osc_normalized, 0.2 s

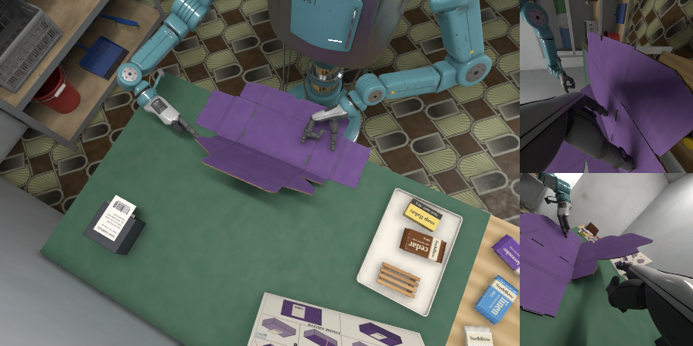R 547 -273 907, 12 34 -93, 31 88 36, 0, tips 26 83 87, 27 144 96, 5 40 64. L 393 120 871, 74 13 -66, -17 99 0, 56, tips 21 2 126, 20 -95 127, 6 -44 75. Base. Camera 803 212 1847, -24 -21 -95, -45 89 -8

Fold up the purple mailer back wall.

[-0.236, -0.148, -0.020, 0.047, -0.024, -0.036, 1.00, 0.000, 0.000, 0.000, 0.000, 0.000, 0.000, 0.000, 0.000, 0.000, 0.018, -0.043, 0.096, -0.007, 0.091, -0.003, -0.02, -0.002, 0.016, 0.001, -0.004, -0.009, 0.001, 0.000, 0.000, 0.000, 0.000, 0.000, 0.000]
